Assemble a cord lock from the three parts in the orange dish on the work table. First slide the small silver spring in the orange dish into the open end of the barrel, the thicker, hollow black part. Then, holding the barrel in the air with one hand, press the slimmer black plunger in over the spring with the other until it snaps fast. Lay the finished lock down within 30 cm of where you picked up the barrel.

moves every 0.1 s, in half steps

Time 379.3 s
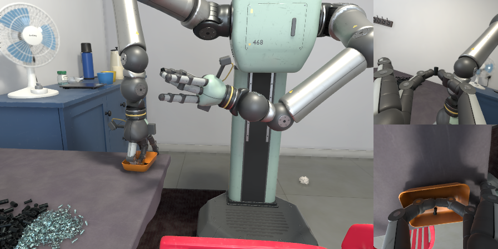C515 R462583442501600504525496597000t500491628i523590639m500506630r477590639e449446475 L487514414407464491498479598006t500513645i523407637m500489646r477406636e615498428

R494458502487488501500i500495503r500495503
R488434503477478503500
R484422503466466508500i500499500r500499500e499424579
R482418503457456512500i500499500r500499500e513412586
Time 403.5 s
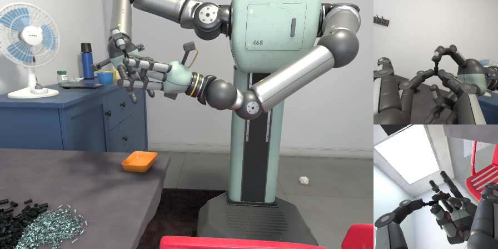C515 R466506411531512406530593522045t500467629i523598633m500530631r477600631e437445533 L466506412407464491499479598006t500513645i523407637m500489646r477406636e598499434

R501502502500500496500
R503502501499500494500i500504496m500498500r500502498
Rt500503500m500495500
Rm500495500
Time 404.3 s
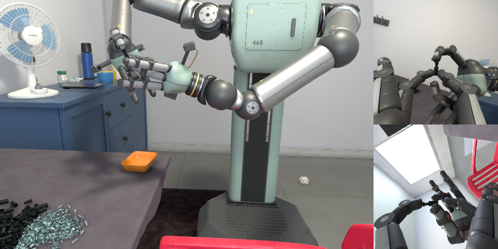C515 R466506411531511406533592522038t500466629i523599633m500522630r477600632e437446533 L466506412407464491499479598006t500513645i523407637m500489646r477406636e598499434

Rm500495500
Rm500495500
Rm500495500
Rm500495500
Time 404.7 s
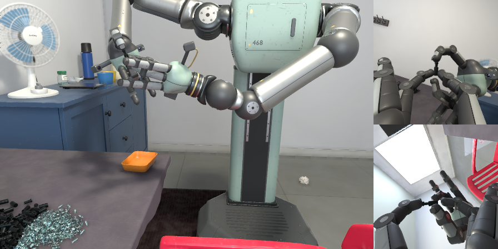C515 R466506411531511406533592522033t500466629i523602630m500516630r477600632e437446533 L466506412407464491499479598006t500513645i523407637m500489646r477406636e598499434

Rm500495500
Rm500495500
Rt500500501m500495500
Rm500495500
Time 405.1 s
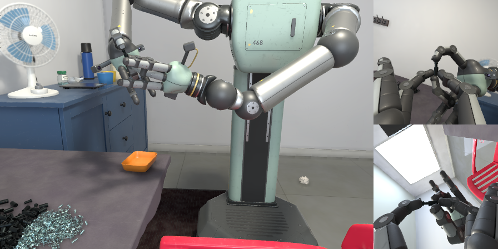C515 R466506411531511406533592522028t500466630i523602630m500512631r477600632e437446533 L466506412407464491499479598006t500513645i523407637m500489646r477406636e598499434

Rm500495500
Rm500495500
Rt500501500m500498498
Ri500499501m500498498r500501499 Lm500507497
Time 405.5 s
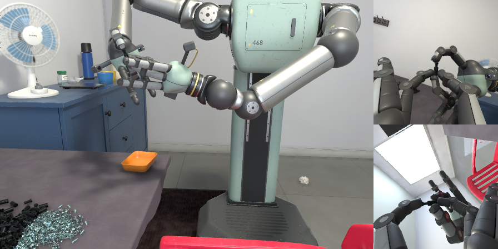C515 R466507411531511406533592522026t500466631i523602630m500510631r477600632e437446533 L466505412407464491499479598006t500513645i523407637m500489646r477406636e598499434

Rt500502499i500498502m500497498r500500499 Lm500508497
R501500502r500499500 Lm500506497
Ri500498502
Lt500496499i500498499m500507497r500500499
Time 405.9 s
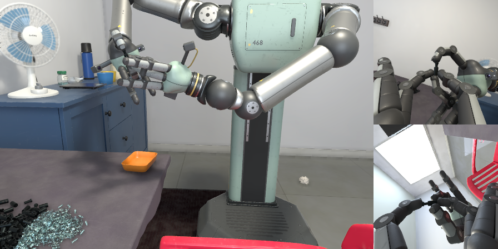C515 R466507411531511406533592522026t500466630i523600632m500510631r477595636e437446533 L466506412407464491499479598006t500513645i523407637m500489646r477406636e598499434

Rr500503497 Li500499499m500509496r500501501
Ri500499501 Lt500495498i500501501m500510496r500502501
Lt500494498i500503502m500511496r500502501
Lt500493497i500505504m500512495r500502501
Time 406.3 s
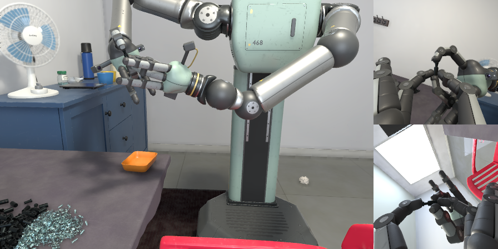C515 R466507411531511406533592522026t500467630i523599633m500510631r477594637e437446533 L466506412407464491499479598005t500512645i523408638m500490646r477412641e598499434

hold
hold
Li500501500r500497498
hold
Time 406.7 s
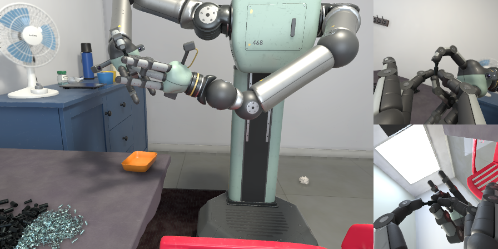C515 R466506411531511406533592522026t500467630i523598633m500510631r477594637e437446533 L466506412407464491499479598005t500512645i523414642m500490646r477415643e598499434

hold
hold
Rm500496498
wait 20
Rt500505499m500490494
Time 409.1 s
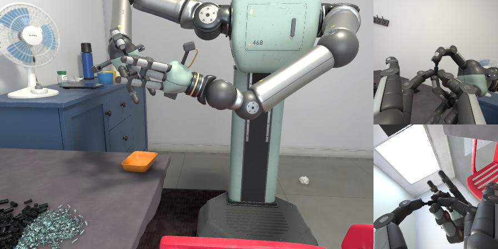C515 R466506411531511406533592522026t500467630i523598633m500510631r477594637e437446533 L466506412407464491499479598005t500512645i523416643m500490646r477414642e598499434

Rt500511496i500498501m500481487r500503498
Rt500518493i500496503m500474479r500501499
Rt500517493i500494504m500475479r500498501
Rt500519492i500493505m500472480r500497502
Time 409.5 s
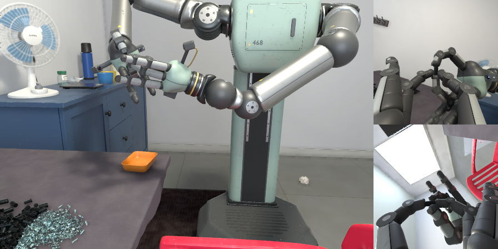C515 R466507411531511406533592522014t500473628i523594636m500505627r477590639e437446533 L466505413407464491499479598005t500512645i523416643m500489646r477414642e598499435

Rt500517493i500493504m500474482r500498501 L503506501500500500500
Rt500516493i500493504m500476485r500500499
Rt500512495i500493504m500480488r500501499
Rt500509496i500493504m500483490
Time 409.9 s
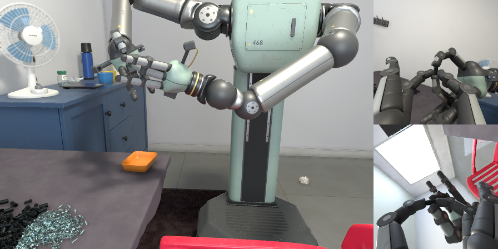C515 R466507411531511406533592522014t500474629i523585641m500505630r477585643e437446533 L466505412407464491499479598005t500511644i523416643m500489647r477414642e598499435

Rt500507497i500493504m500484491r500503498
Rt500505498i500494503m500486492
Rt500505498m500487493
Rt500504498i500497501m500488493 Lt500495498m500513494
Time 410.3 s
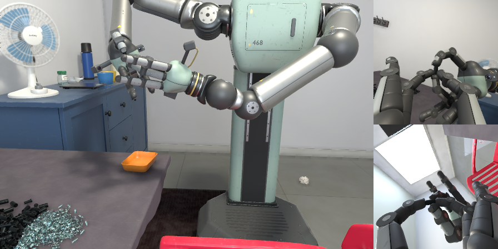C515 R466507411531511406533592522015t500473629i523579645m500506631r477585643e437446533 L466505412407464491499479598005t500511644i523416643m500489647r477414642e598499435

Rt500504498
Rm500489494
Rt500504499
R501502502 L501502502500500500500
hold
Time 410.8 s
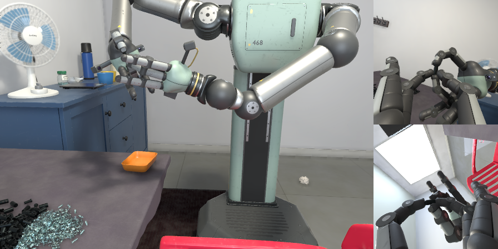C515 R466507411531511406533592522016t500472630i523577645m500505631r477585643e437446533 L466505412407464491499479598005t500511644i523416643m500489647r477414642e598499435

L501502502
Rt500505498
hold
Rm500490494
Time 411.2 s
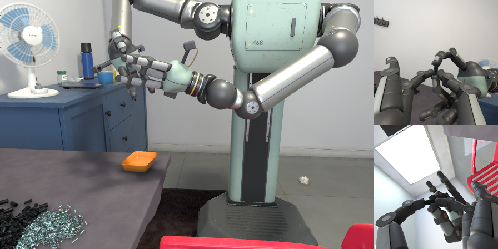C515 R466507411531511406533592522015t500472630i523577645m500505631r477585643e437446533 L466505412407464491499479598004t500511644i523416643m500489646r477414642e598499435

hold
Rt500504498 Lt500498499i500497499m500507497r500499499
Lt500499500i500499500m500500501r500499500
Lt500501500m500499500
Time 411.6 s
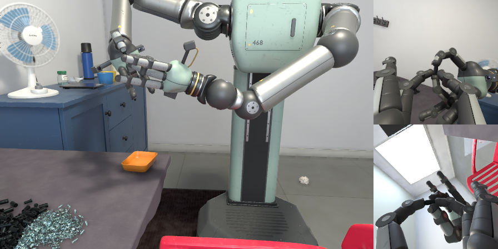C515 R466507411531511406533592522016t500471630i523577645m500505631r477585643e437446533 L467505412407464491499479598006t500512645i523415643m500488647r477415643e598499435

Li500502501
R501500502 Lt500501500i500501500m500500499
Lt500502500i500501500m500499499
Lt500506500i500495497m500495499r500497498
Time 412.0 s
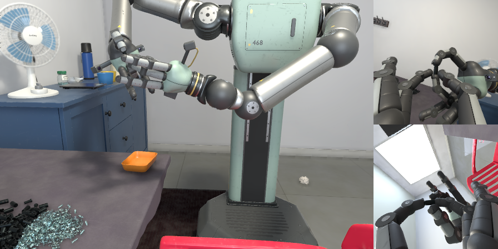C515 R466507411531511406533592522015t500471630i523577645m500504631r477585643e437446533 L467505412407464491499479598010t500513645i523417643m500486647r477413641e598499435

Lt500509500i500488492m500493499r500490493
Rm500492495 Lt500507500i500487491m500493500r500489492
Lt500504500i500488492m500497500r500490493
Li500491493r500492493
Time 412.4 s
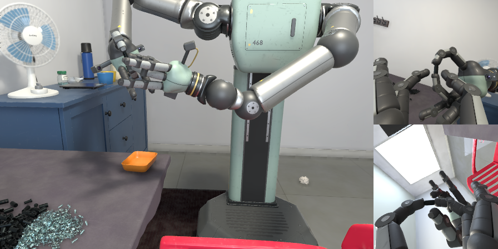C515 R466507411531511406533592522015t500471630i523577645m500504630r477585643e437446533 L467505412407464491499479598023t500520645i523402633m500480646r477402633e598499435

Li500494495m500501500
Li500497497r500496496
Li500497497r500498498
Li500496497
hold
Li500497497r500498498
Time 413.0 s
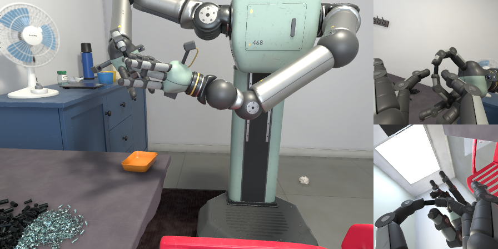C515 R466507411531511406533592522015t500471630i523577645m500504630r477585643e437446533 L467505412407464491499479598022t500521645i523398630m500481646r477403634e598499435

Li500499499
Lr500497497
hold
Lr500495496
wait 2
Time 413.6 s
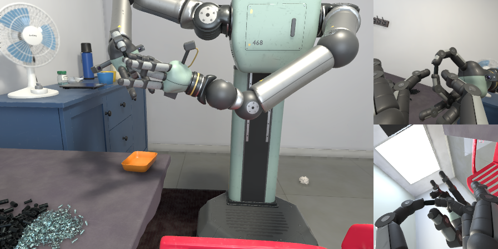C515 R466507411531511406533592522015t500471630i523577645m500504630r477585642e437446533 L467505412407464491499479598022t500521645i523397629m500481646r477403634e598499435

R499500503e500510515 Lr500496496
Re498520527 Lr500496497
R499500503e498522531
R497502503500502500500e499522529
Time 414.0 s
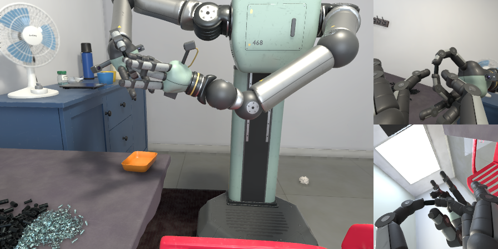C515 R466507411531511406533592522015t500471630i523577645m500504630r477585642e437450537 L467505412407464491499479598022t500521645i523397629m500481646r477399631e598499435

Re499524524
Re499524524
Re500524526
R499502503e501522523
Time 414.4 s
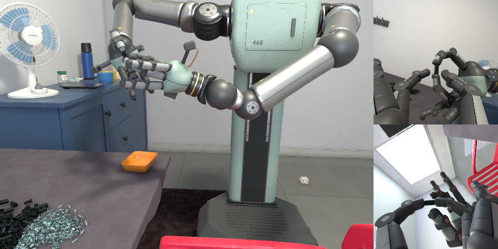C515 R466507411531511406533592522015t500471630i523577645m500504630r477585642e436456542 L467505412407464491499479598022t500521645i523397629m500481646r477398629e598499435

Re501522523
R499502503e502524519
Re502524519
R499502503e502524521
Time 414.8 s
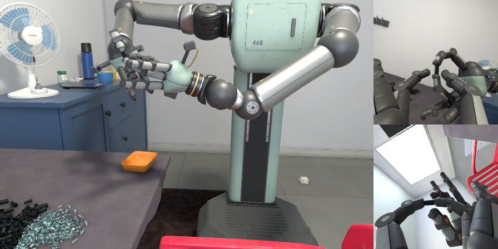C515 R466507411531511406532592522015t500471630i523577645m500504630r477585642e437461546 L467505412407464491499479598022t500521645i523397629m500481646r477397629e598499435

R499502503499502498500e503526516
Rr500503498e503526516
Re503526518
Re504528514
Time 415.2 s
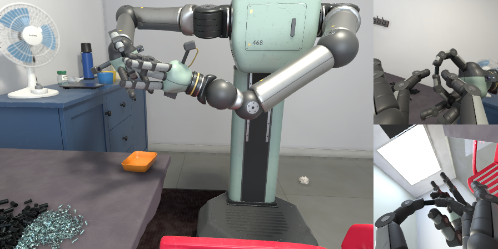C515 R466507411531511405533592521015t500471630i523577645m500504630r477585642e437467549 L467505412407464491499479598022t500521645i523397629m500481646r477397629e598499435

Re504530514
Re504532516 Le502496499
R499502503e504530516 Le500494500
Re506532515
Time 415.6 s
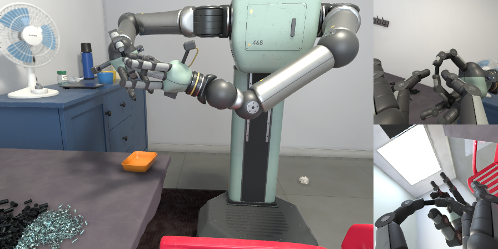C515 R466506411531511405533592521015t500471630i523577645m500504630r477586642e438474552 L467505412407464491499479598022t500521645i523397629m500481646r477397629e598499434

Re507536512
Re507534512
R501502502e508536509
R503504501501500497500e508540509
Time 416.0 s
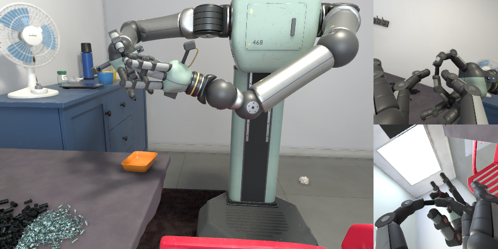C515 R466507411531511405532592521015t500471630i523577645m500504630r477586642e439482555 L467505412407464491499479598022t500521645i523397629m500481646r477397629e598499435

Re509542507
Re511544506
Re511540506
R494504502
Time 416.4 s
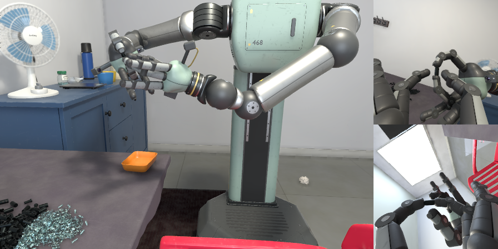C515 R466507411531511406533592522015t500471630i523577645m500504630r477586642e442491557 L467505412407464491499479598022t500521645i523397629m500481646r477397629e598499435

R488506503
R481510506
R475512507502500504500
R470522506510498518500e498492501 L508502503
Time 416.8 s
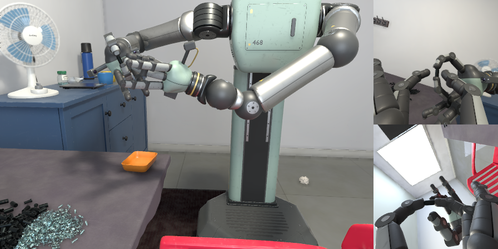C515 R462508412530512406532592522015t500471630i523577645m500504630r477586642e442491557 L467505412407464491499479598022t500521645i523397629m500481646r477397629e598499435

R469534504520496533500e492480491 L519500503
R471548499535492550500e479460472 L532500504
R471560497545486564500e469446448 L545500505
R472564497551480568500e465448424 L552502504
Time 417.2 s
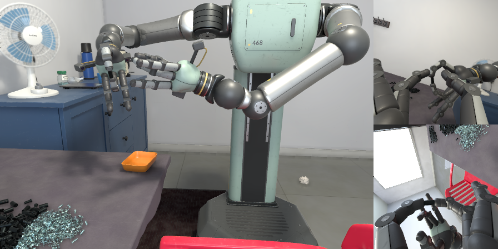C515 R455519412527544414497589545015t500471630i523577645m500504630r477586642e438483551 L473505413407464491499479598022t500521645i523397629m500481646r477397629e604497431

R474568496554474566500e467458397 L553502506
R485576496555468562500 L551502509
R495582493551466554500 L546502506
R513598495550464546500 L536504504
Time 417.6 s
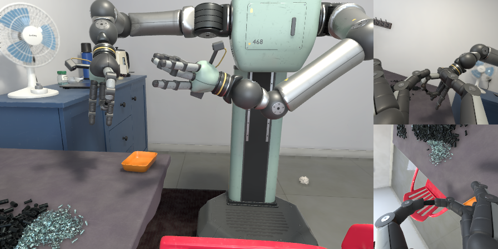C515 R451536412514582444449554567015t500471630i523577645m500504630r477586642e432474527 L484505414407464491498479598022t500521645i523397629m500481646r477397629e614494427

R527604493550464540500 L523500503
R534610494549464533500 L510500504
R536612493547464530500
R534610494545466524500
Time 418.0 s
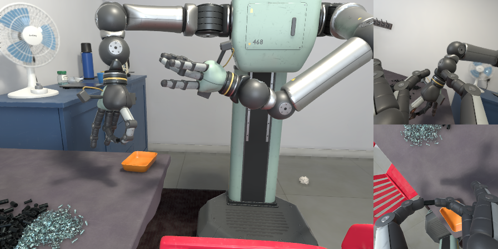C515 R457560411500598480421513560015t500471630i523577645m500504630r477586642e435471494 L488505414407464491499479598022t500521645i523397629m500481646r477397629e616493426

R531604496543468519500 L499502503
R521586498531476513500
R513568499518486507500
R505546502508494503500
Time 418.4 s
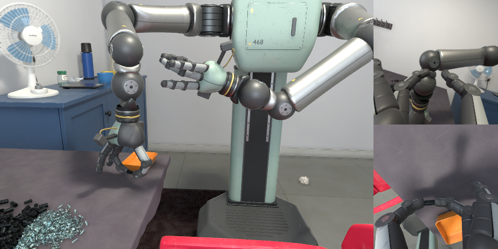C515 R462578411492600504411491545015t500471630i523577645m500504630r477586642e446476472 L488505414407464491499479598022t500521645i523397629m500481646r477397629e616493426

R501530502
R498518501
R498510501
hold
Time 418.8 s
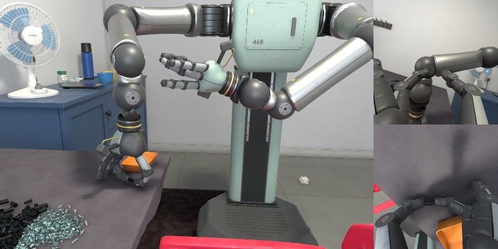C515 R462583411491599505411490544015t500471630i523578645m500504630r477586642e447478470 L488505414407464491499479598022t500521645i523397629m500481646r477397629e616493426

L498502501
hold
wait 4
L496502502
hold
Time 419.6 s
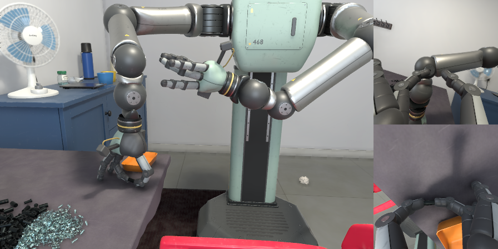C515 R462583411491599505411489544015t500471630i523578645m500504630r477586642e447478470 L487505414407464491499479598022t500521645i523397629m500481646r477397629e616493426

hold
L499502503
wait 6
Rt500504499m500493496
Rt500502500m500497499r500501500
Rt500500501i500500501m500501500
